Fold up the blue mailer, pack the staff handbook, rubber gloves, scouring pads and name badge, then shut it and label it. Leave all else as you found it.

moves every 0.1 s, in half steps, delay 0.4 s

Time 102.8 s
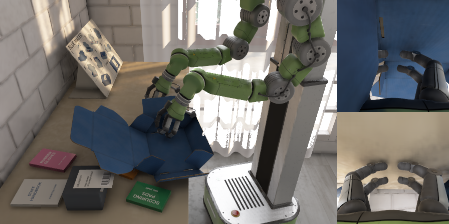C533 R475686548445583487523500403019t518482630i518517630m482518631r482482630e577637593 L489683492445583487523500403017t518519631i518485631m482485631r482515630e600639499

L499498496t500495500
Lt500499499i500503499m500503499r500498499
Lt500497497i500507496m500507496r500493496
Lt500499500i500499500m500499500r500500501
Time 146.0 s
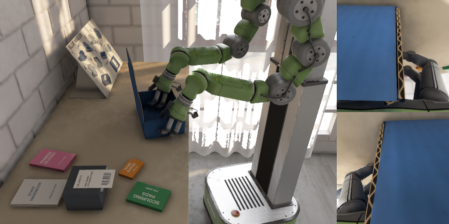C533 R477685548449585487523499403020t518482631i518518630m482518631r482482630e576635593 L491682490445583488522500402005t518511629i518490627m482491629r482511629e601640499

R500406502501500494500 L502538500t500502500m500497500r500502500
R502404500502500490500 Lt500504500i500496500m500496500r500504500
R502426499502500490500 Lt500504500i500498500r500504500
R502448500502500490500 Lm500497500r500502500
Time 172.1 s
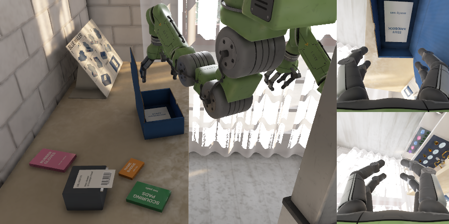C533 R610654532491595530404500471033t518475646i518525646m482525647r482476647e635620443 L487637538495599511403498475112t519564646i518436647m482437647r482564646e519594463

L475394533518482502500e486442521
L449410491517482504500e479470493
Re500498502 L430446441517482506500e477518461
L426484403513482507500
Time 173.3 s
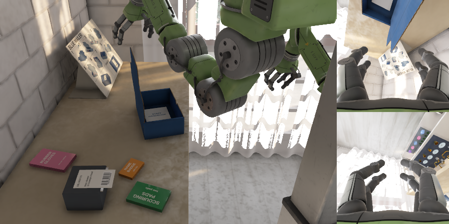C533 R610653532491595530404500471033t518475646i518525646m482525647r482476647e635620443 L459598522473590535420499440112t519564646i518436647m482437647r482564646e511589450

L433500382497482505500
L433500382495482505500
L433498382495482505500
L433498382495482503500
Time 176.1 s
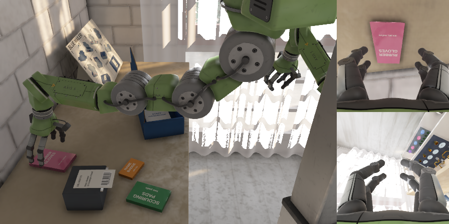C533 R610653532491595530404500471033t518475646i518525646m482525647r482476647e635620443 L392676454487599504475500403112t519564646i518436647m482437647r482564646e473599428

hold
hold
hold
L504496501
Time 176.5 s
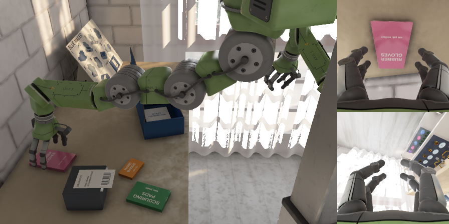C533 R610653532491595530404500471033t518475646i518525646m482525647r482476647e635620443 L392677455487599503474500403112t519564646i518436647m482437647r482564646e472598429

hold
hold
hold
L506516500t500496500i500501499m500502499r500497500
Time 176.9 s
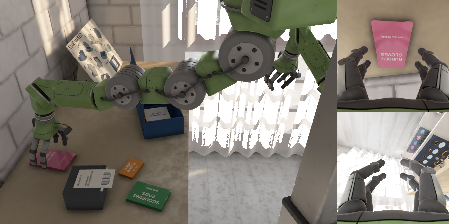C533 R610653532491595530404500471033t518475646i518525646m482525647r482476647e635620443 L392677455487599503474500403112t519564646i518436647m482437647r482564646e472598429

L508536502t500490500i500507499m500508499r500491500
L506538501t500488500i500511500m500512500r500488500
L502524500502500500500t500491500i500512500m500513500r500488500
L502508499t500495500i500512500m500511500r500489500
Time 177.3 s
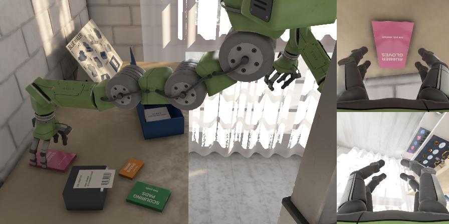C533 R610653532491595530404500471033t518475646i518525646m482525647r482476647e635620443 L393680456487599503474500403108t519562646i518437647m482438647r482563647e472598429

Lt500496500i500505500m500505500r500495500
Lt500495500i500505500m500500501r500499500
Lt500503500i500505500m500506500r500494500
Lt500498501i500514500m500516500r500485500
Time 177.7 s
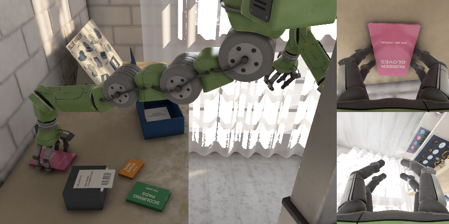C533 R610653532491595530404500471033t518475646i518525646m482525647r482476647e635620443 L393684456487599504474500403084t519551646i518450646m482451646r482550646e470597430

Lt500491501i500522499m500524498r500477499
Lt500489500i500522498m500523498r500476498
Lr500475498
L502492499t500490500i500520498
L502478499
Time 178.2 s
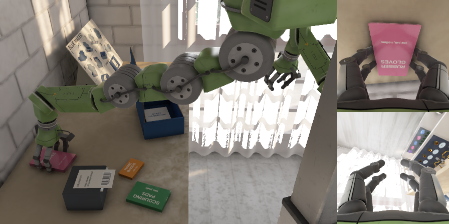C533 R610653532491595530404500471033t518475646i518525646m482525647r482476647e635620443 L393684456487599504474501403080t519550647i518454646m482454647r482549646e471598430

L502440499r500476498e518514494
Re499508504 L505404497e514514495
L505386497
L507390498
Re500502502 L504408499e498460501
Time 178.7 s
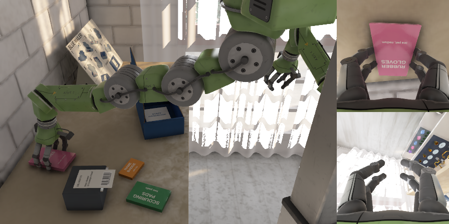C533 R610653532491595530404500471033t518475646i518525646m482525647r482476647e635620443 L392676456487599504474500403080t519550647i518454646m482454647r482550646e472599429

L502434499
L500464498
L502486499
hold
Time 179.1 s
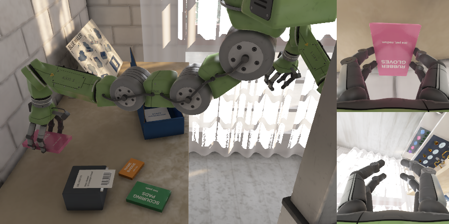C533 R610653532491595530404500471033t518475646i518525646m482525647r482476647e635621444 L393658456486599504474500403080t519550647i518454647m482454647r482550646e475597428

hold
hold
hold
hold
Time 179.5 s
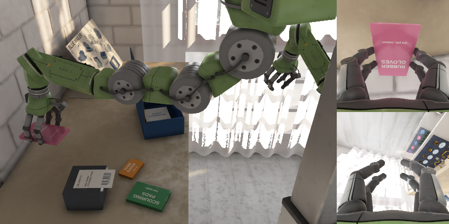C533 R610653532491595530404500471033t518475646i518525646m482525647r482476647e635621444 L393653456487599504474500403080t519550647i518454647m482454647r482550646e475594428

L503496497
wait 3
B501499502
B502496506
B504491513
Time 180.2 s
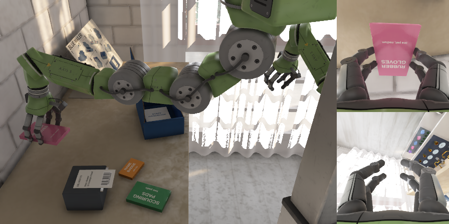C533 R610653532491595530404500471033t518475646i518525646m482525647r482476647e635621444 L393653456487599504474500403080t519550647i518454647m482454647r482550646e475594428

B507486521
B510481528
B512476535
B514472542
B517468548
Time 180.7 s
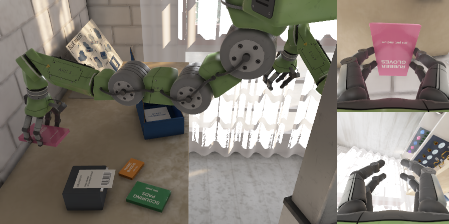C533 R608653534490595530405500469033t518475646i518525646m482525647r482476647e636621448 L393653452487599504477500403080t519550647i518454647m482454647r482550646e476594427

B519464553
B521461559
B524458565
B526455569
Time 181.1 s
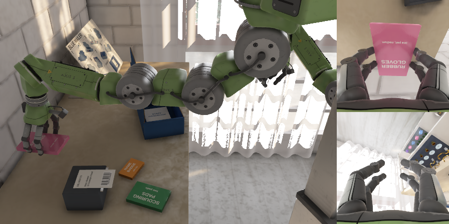C533 R602653543487595528409500458033t518475646i518525646m482525647r482476647e639621461 L397653438486599502488500401080t519550647i518454647m482454647r482550646e483594421

B527452573
B528449577
B530447580
B531446583
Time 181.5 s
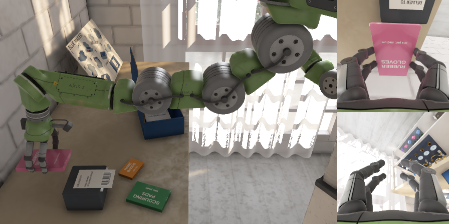C533 R590653556482595526418500443033t518475646i518525646m482525647r482476647e641621483 L407653416486599500505501400080t519550647i518454647m482454647r482550646e495594415

B532445585
B532444586
B533444587
B533444587
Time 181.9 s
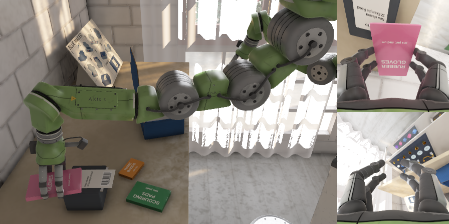C533 R568653570476595520436500424033t518475646i518525646m482525647r482476647e637621510 L428653388487599496531501405080t519550647i518454647m482454647r482550646e511594410

B532444586
B532444585
B531446583
B530447581
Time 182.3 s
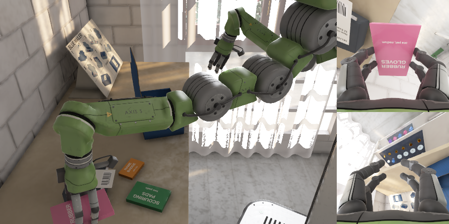C533 R547653578472595514454500411033t518475646i518525646m482525647r482476647e625621538 L450653369488599493551500414080t519550647i518454647m482454647r482550646e529594409

B529449578
B528451575
B526454571
B524457566
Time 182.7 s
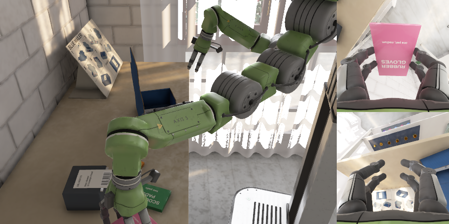C533 R522653581470595507478500403033t518475646i518525646m482525647r482476647e608621561 L480653354490599490571500430080t519550647i518454647m482454647r482550646e546594412

B522460560
B519463555
B517467550
B515471543
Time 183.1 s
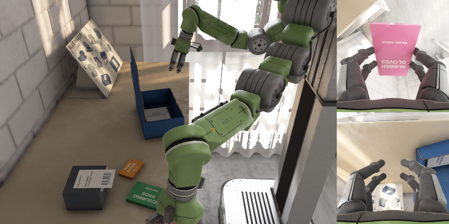C533 R500653578469595500499500400033t518475646i518525646m482525647r482476647e590621577 L508653348492599488585500447080t519550647i518454647m482454647r482550646e560594418

B513476537
B510480530
B508484523
L502498500 B505489516
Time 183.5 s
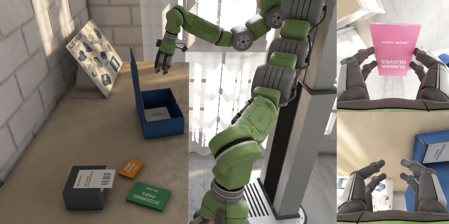C533 R484653572469595495516500401033t518475646i518525646m482525647r482476647e575621585 L531653347494599487592500462080t519550647i518454647m482454647r482550646e569594424

B503495509
hold
hold
hold
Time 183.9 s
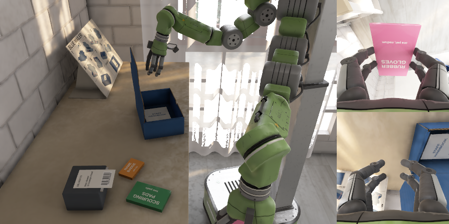C533 R478653569470595493523500403033t518475646i518525646m482525647r482476647e567621589 L540653348495599487595500468080t519550647i518454647m482454647r482550646e573594428

hold
hold
hold
hold
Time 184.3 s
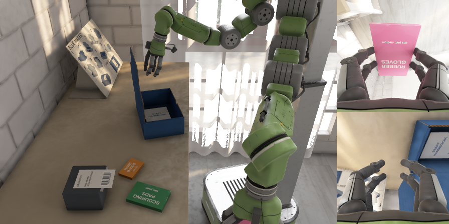C533 R477653568470595493524500403033t518475646i518525646m482525647r482476647e567621589 L542653347495599487595501469080t519550647i518454647m482454647r482550646e573594428

hold
hold
L494498533498500501500
L482498570493502502500
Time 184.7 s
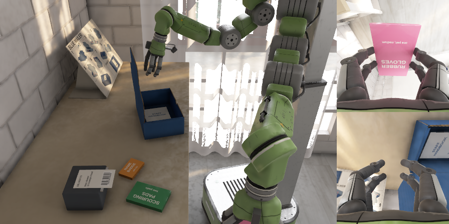C533 R477653569470595492524500403033t518475646i518525646m482525647r482476647e567621589 L541653348495599487595500469080t519550647i518454647m482454647r482550646e573594428

L474498605491516504500
L469496622488532505500
L467498630489548503500
L467500630489560501500
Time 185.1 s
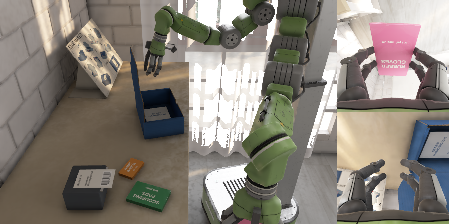C533 R477653568470595493524500403033t518475646i518525646m482525647r482476647e567621589 L540653352495599486595501469080t519550647i518454647m482454647r482550646e574600434

L468502628490568499500
L468502628490570499500
Re498498500 L466500627492568500500e526538577
L465500629492568500500
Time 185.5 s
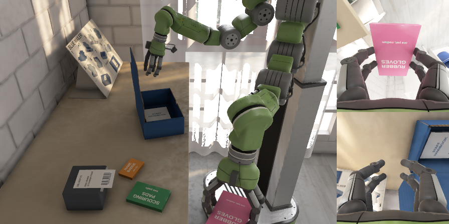C533 R477653569470595492524500403033t518475646i518525646m482525647r482476647e566621589 L533653376487597479584499446080t519550647i518454647m482454647r482550646e578614457

L466500627492568498500
L466498627492570498500
L466500627495570497500
L466500627497568497500
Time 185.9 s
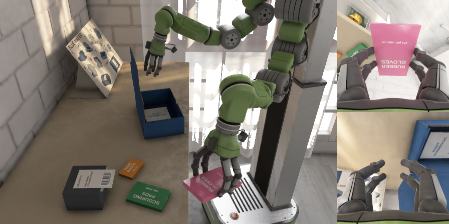C533 R477654569470595493524500403033t518475646i518525646m482525647r482476647e566621589 L525653403477595479548493413080t519550647i518454647m482454647r482550646e584623475

L464500627497568495500
L464500627497568495500
L466500626498570493500
L466500626498570493500
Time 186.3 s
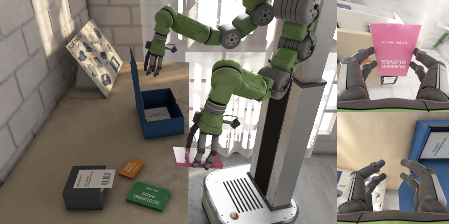C533 R477653569470595492524500403033t518475646i518525646m482525647r482476647e566621589 L517653429470595487501486401080t519550647i518454647m482454647r482550646e589625485

L464500627500568494500
L464500627500568492500
L464498627499568489500
Re500498500 L462500627499568489500e448490510
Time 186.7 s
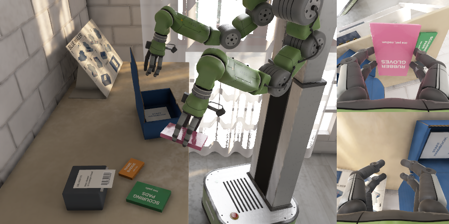C533 R477653569470595492524500403033t518475646i518525646m482525647r482476647e566621589 L509653456471596498453484413080t519550647i518454647m482454647r482550646e590625490

L462504627501566490500
L464510627501558488500
L464518625501538488500
L468526620501518488500
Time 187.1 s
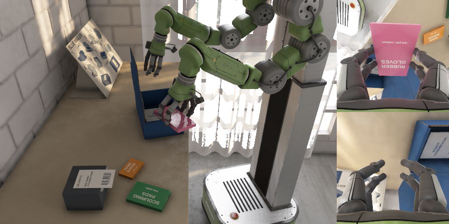C533 R477653569470595492524500403033t518475646i518525646m482525647r482476647e567621589 L500653486481598510414488451080t519550647i518454647m482454647r482550646e582623492

L475526599501506490500
L482522572500500494500
L490512539
L499502512502500500500
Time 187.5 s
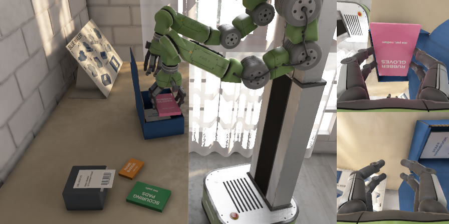C533 R477653569470595492524500403033t518475646i518525646m482525647r482476647e567621589 L494657508493599514403496477080t519550647i518454647m482454647r482550646e570620497

hold
hold
hold
hold
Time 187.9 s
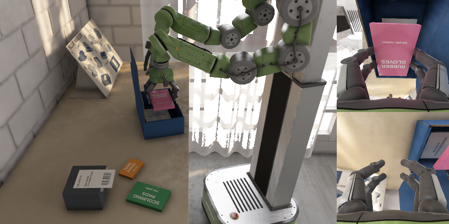C533 R477654569470595492524500403033t518475646i518525646m482525647r482476647e567621589 L490661521497599513402500478080t519550647i518454647m482454647r482550646e565619501

L500500498
L501502496
hold
hold
hold
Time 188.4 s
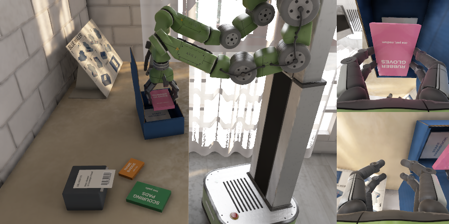C533 R477653569470595492524500403033t518475646i518525646m482525647r482476647e567621589 L490661521497599514402500478080t519550647i518454647m482454647r482550646e565619501

L492520498
L483548496
L483576496
L490588498
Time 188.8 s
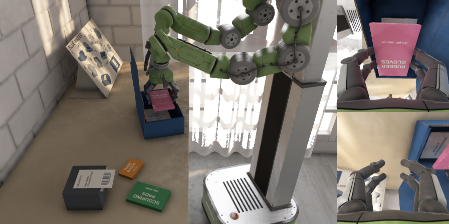C533 R477653569470595492524500403033t518475646i518525646m482525647r482476647e567621589 L490661521497599514402500478080t519550647i518454647m482454647r482550646e565620500

L499568498
L502538499
hold
L502502500
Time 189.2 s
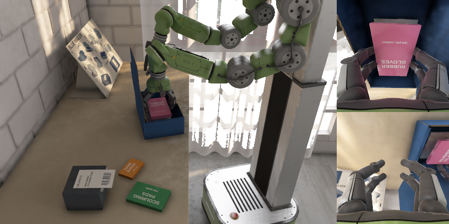C533 R477654569470595492524500403033t518475646i518525646m482525647r482476647e567621589 L486675520498599514402501479080t519550647i518454647m482454647r482550646e563625500

hold
hold
R498500518 L502502500t500493500i500514499m500516499r500482499
R492498539 Lt500498500i500505500m500505500r500494500
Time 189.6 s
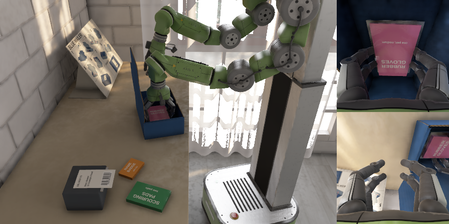C533 R477653569470595492524500403033t518475646i518525646m482525647r482476647e567621589 L486680520497599514402500478080t519550647i518454646m482454647r482550646e564627500

R487498559 Lt500501500i500499500m500499500r500501500
R487498569 L502498499t500501500i500499500m500499500r500501500
R489498561 L502488499t500501500i500498500m500498500r500501500
R491498543 L502470500t500502500i500498500m500498500r500501500
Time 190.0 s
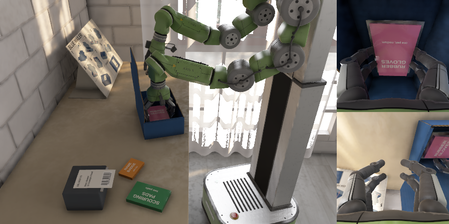C533 R476653573470595492524500403033t518475646i518525646m482525647r482476647e566621589 L486680520497599513402500478081t519551647i518454646m482454647r482550646e564626500

R497498522 L506428501t500505500i500493500m500493500r500505500
L514394495t500509500i500487500m500488500r500510500
L524388471501496504500t500507500m500489500r500508500
L534408440502488509500r500504500
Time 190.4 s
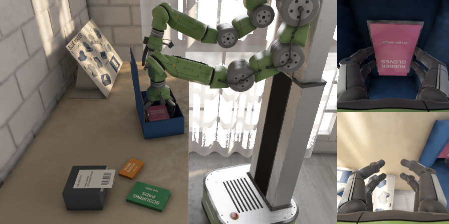C533 R473653585470595492524499403033t518475646i518525646m482525647r482476647e564620591 L486678520497599513402500478085t519553647i518452646m482451647r482552646e564626500

L540442422503458505500
Re498498500 L540472413506426500500e550500475
L541492411507408496500
L541498411508402494500
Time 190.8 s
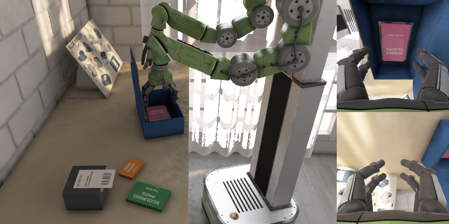C533 R473653586470595492524499403033t518475646i518525646m482525647r482476647e564620591 L490657514492599514403496474106t519561647i518440646m482440647r482561646e568620498

L540500413507400496500
L540500415509400496500t500499500
L538500415509402496500
L534500414509402498500
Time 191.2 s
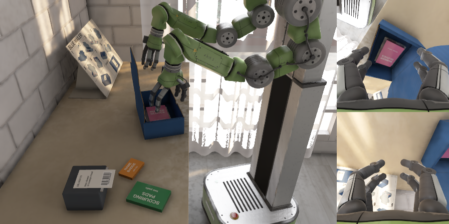C533 R473653586470595492524500403033t518475646i518525646m482525647r482476647e564620591 L498653496485598512436499424106t519562647i518439646m482439647r482561646e580619494

L522500413509402498500
L506500413511402499500
Re500498500 L479500418511404499500e468492480
L455498427513404499500
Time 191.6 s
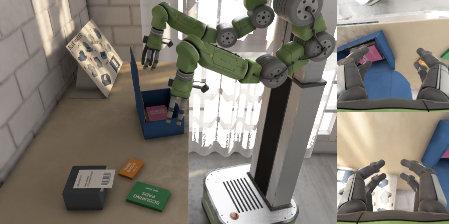C533 R473653586470595492524500403033t518475646i518525646m482525647r482476647e564620591 L506653478480598506503507400106t519561647i518439646m482439647r482561646e589618492

L441498431514402501500
L436498434514402501500
L441498431514404501500
L448496427516404502500
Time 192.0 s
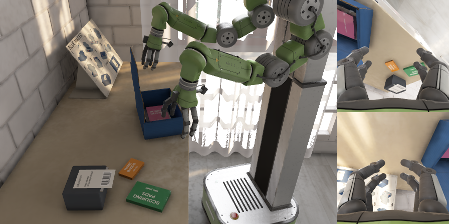C533 R473653586470595492524500403033t518475646i518525646m482525647r482476647e564620591 L502654460479598501567515427106t519561647i518439646m482439647r482561646e583616488

L458496421516404502500
L467496417516402500500
L476498414516402500500
L481504413515404500500
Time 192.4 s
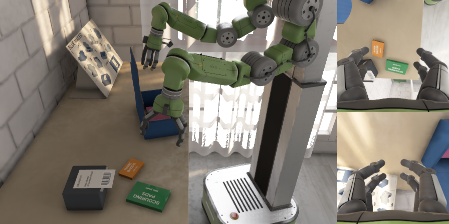C533 R473653586470595492524500403033t518475646i518525646m482525647r482476647e564620591 L489654443480598497598520500106t519561647i518439646m482439647r482561646e570609480

L484518416515404498500
L486536424517408498500
L490568442514430495500
L492592459510456492500
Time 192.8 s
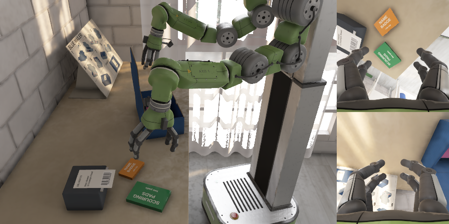C533 R473653586470595492524500403033t518475646i518525646m482525647r482476647e565620591 L484654427484599497579515560106t519561647i518439646m482439647r482561646e560602469

L493590478506480491500
L497568489503494495500
L499536498
L501510502500502500500
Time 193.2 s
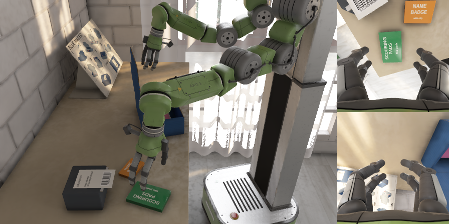C533 R473653586470595492524500403033t518475646i518525646m482525647r482476647e565620591 L482668413490599501538503592106t519561647i518439646m482439647r482561646e551598458

L501498504
hold
hold
hold
